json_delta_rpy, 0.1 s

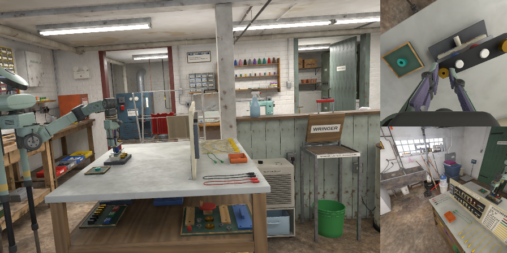R 749 -48 997, -1 0 -100, 51 86 0, 23. Base. Camera 1144 -1888 1316, 5 99 -13, 100 -6 -6

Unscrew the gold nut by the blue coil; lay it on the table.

{"arm": {"rotation": {"roll": -0.1, "pitch": 0.0, "yaw": 11.3}, "grip": 0.11}}
